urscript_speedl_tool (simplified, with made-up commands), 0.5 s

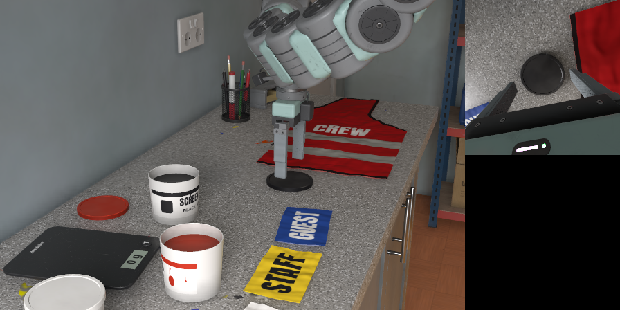R 121 492 1302, 0 100 0, 38 0 92, 110. Base. Camera 539, 0 34 94, 100 0 0

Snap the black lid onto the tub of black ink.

speedl(in_tool([-0.001, 0.000, 0.054, 0.00, 0.00, 0.00]), a=5)
rq_move(0)
set_base([0.000, 0.000, 0.000])
